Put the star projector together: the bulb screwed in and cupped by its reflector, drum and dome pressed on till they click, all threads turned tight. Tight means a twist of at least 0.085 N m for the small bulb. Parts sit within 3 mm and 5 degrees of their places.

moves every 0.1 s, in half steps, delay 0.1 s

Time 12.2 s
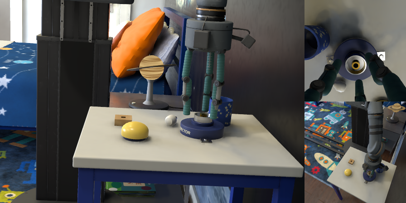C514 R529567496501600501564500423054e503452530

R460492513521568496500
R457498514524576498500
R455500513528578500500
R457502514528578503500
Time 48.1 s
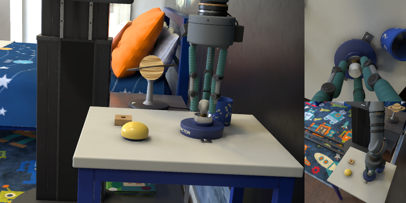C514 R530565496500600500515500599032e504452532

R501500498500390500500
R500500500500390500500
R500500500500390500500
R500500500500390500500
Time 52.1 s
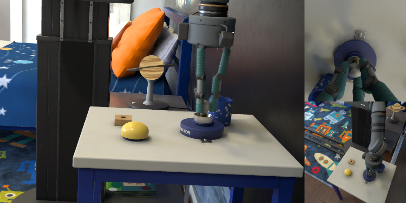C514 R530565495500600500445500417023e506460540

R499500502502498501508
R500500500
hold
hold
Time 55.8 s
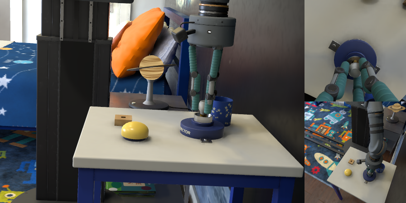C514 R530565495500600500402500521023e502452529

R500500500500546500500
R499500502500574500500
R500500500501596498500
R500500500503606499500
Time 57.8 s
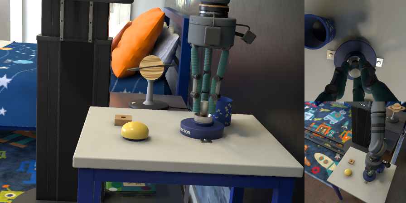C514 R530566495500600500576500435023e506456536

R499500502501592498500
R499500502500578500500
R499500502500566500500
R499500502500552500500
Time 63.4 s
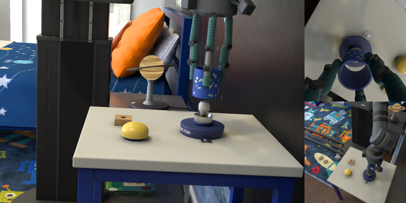C514 R530549495500600501487501401055e505448540

R500500500
R498504499
R501524498
R501544498e504534498
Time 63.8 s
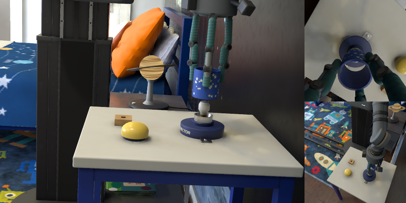C514 R530550495500600501487501401055e505448540

R501550498498502499500
R500544500
R502532501
R502524501
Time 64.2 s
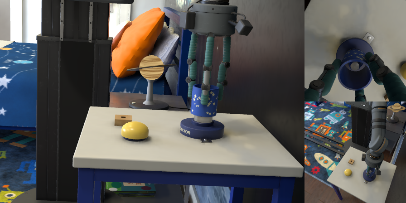C514 R530560495500600501487500401055e506455539

R500518500
R500516500
R501512498
R500510500
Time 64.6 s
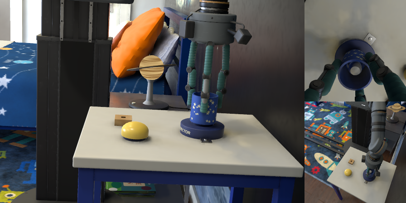C514 R530564495500600500487500401055e506458539

hold
hold
hold
R500510500
R500516500
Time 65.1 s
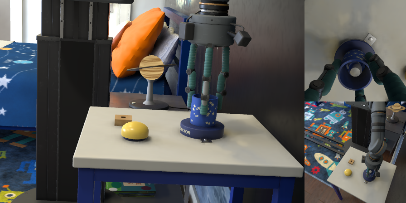C514 R530565495500600500487500401055e506459539

R500520500
R500524500
R500526500
hold
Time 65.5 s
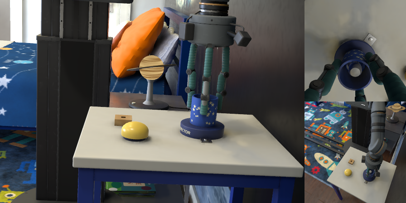C514 R530565495500600500487500401055e506460538

hold
R500530500
R500534500
R500534500
hold
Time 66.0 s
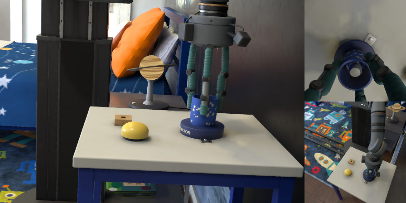C514 R530565495500600500487500401055e506460538

hold
R500520500
R500508500
R500502500
R500498500
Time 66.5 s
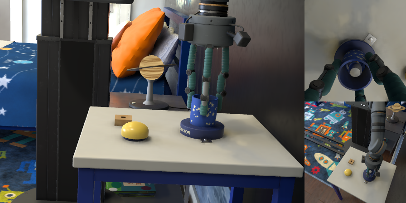C514 R530565495500600500487500401055e506459539

hold
hold
R500498500502500501513
hold
hold
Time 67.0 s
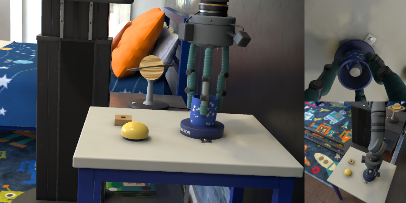C514 R530565495500600500487500401058e506459539

hold
hold
hold
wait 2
R498478499500500500510
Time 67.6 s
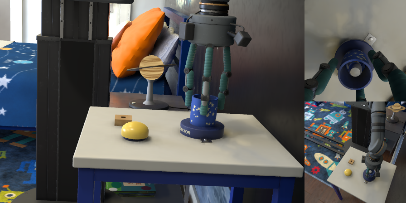C514 R530565495500600500487500401069e506459538

R495454497
R477442491500502500500
R456446483500504500500
R428466469500508500500
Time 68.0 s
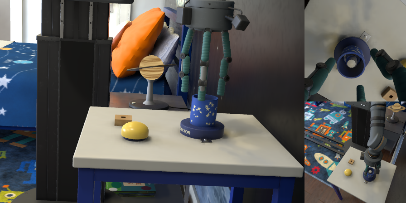C514 R527555494500600500486500401079e504452539

R406492458502510501500
R396516452502510501500
R399534454500510500500e443524463
R411546458500510500500
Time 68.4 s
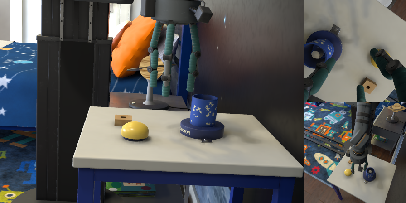C514 R507555485500600501479501402079e493448533

R426550468499508502500
R452546478497506501500
R477536488498506499500
R491518495
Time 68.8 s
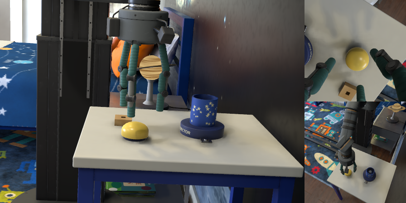C514 R493565479500600500473500404078e484456527

R498506499499500502500
R500500500
hold
R500502500500500500492
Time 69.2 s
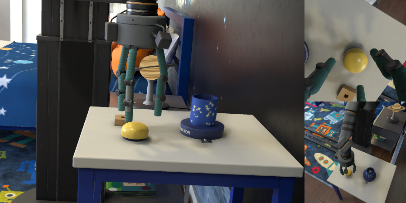C514 R493566479500600500472500404079e483458526

R500516500
R500532500
R500536500
R500530500
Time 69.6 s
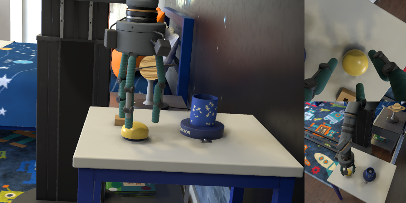C514 R492571479500600500472500404071e483460525

R500524500
R500518500
R500510500
hold
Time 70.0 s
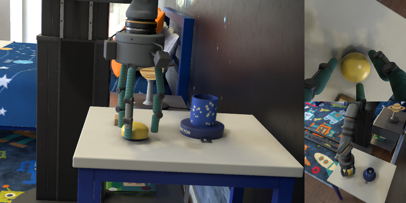C514 R492576479500600500473500404071e483465524

hold
R500500500500500500475
R500500500
hold
hold
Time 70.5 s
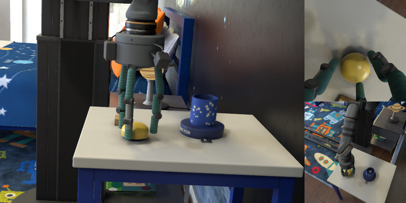C514 R492576479500600500473500404063e483465524

hold
hold
hold
hold
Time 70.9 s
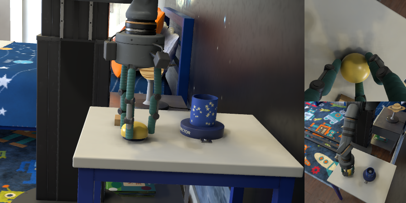C514 R492576479500600500473500404055e483465524

hold
hold
R502478501
R507456504
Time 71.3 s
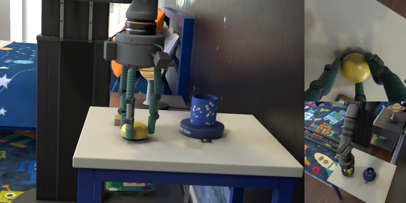C514 R492576479500600500473500404054e483465524

R528436512500496500500
R549428523500494500500
R571430533502492501500
R584438539502490501500
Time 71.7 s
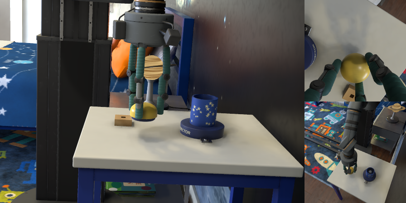C514 R498563481501600499475499403054e487455528

R592448541502490501500
R592458541502490501500
R587472538500492500500
R577486534500492500500
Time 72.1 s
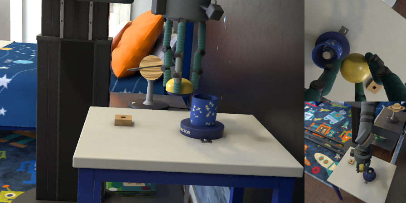C514 R517551490500600500482500402054e498447537

R554504523501494498500
R530516513
R511514504
hold
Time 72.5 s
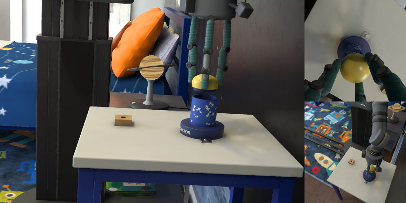C514 R530551495500600500486500401054e505449540

hold
hold
R500508500500498500500e501514505
R500516500e502520504
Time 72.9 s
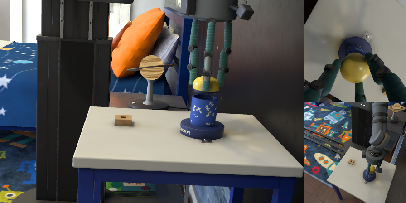C514 R530552495500600500486500401054e505449540

R500518500e501510498
R501512498e502508497
R501512498e501508498
R500510500
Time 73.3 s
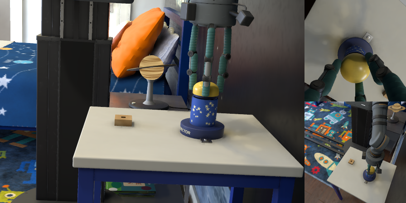C514 R530555495500600500487500401054e505452540

R500506500
hold
hold
R500508500
R500516500
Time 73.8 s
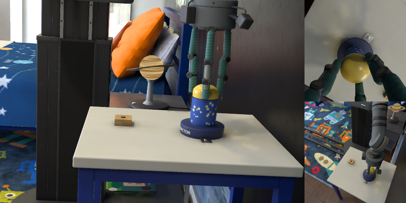C514 R530556495500600500487500401054e505453540

R500520500
R500524500500500500500
hold
hold
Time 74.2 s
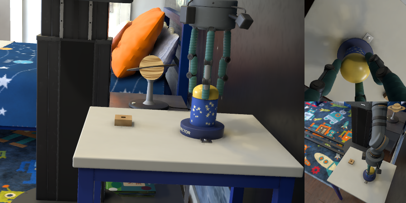C514 R530556495500600499487499401054e505453540

R500530500
R500534500
R501536498
R501540498
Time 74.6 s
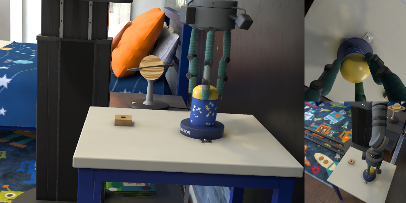C514 R530556495500600500487500401054e506454540

hold
hold
R500524500
R500508500
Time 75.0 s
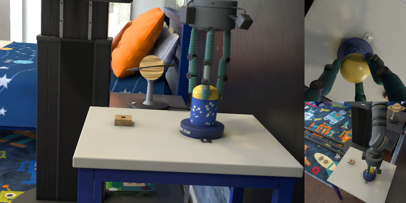C514 R530556495500600499487500401054e506454540

R500502500
R500498500
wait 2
R500500500
hold
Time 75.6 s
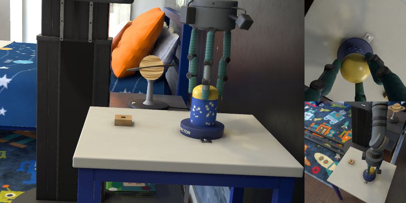C514 R530556495500600500487500401054e505453540

hold
hold
R500500500500500500514
hold
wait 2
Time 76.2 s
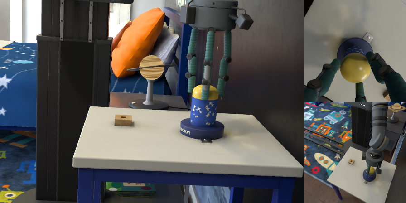C514 R530556495500600500487500401064e505453540

hold
hold
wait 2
R499480502500500500516
R495458504
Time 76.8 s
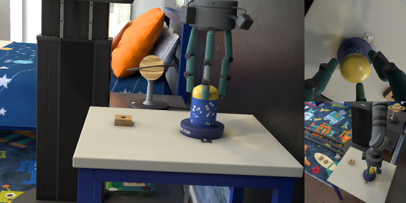C514 R530556495500600500487500401069e505453540

R484438519
R472430535
R465434542
R464446544
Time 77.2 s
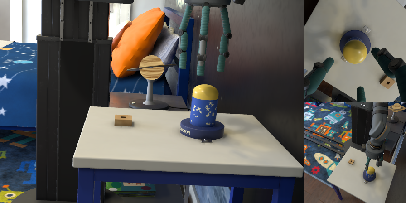C514 R526542500501600499487499401085e503441545

R472462535
R481476524
R488490512
hold
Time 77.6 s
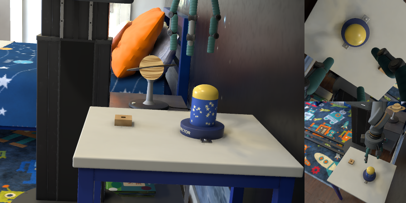C514 R521535507501600499487499401085e499431553

hold
hold
hold
hold
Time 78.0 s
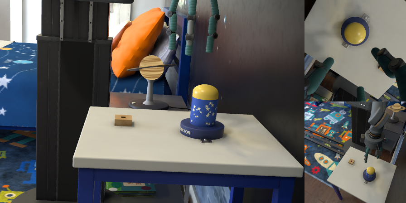C514 R521535507500600500487500401085e499430553

hold
hold
hold
hold
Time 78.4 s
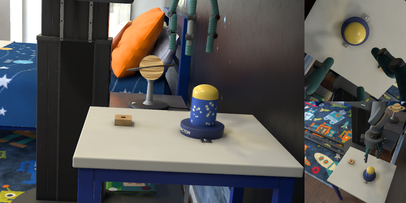C514 R521535507500600500487500401085e499430553

hold
hold
hold
hold
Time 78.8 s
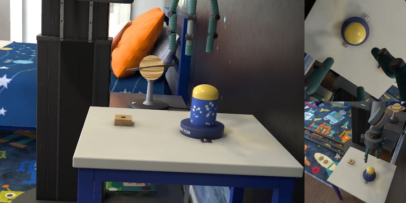C514 R521535507500600500487500401085e499430553

done
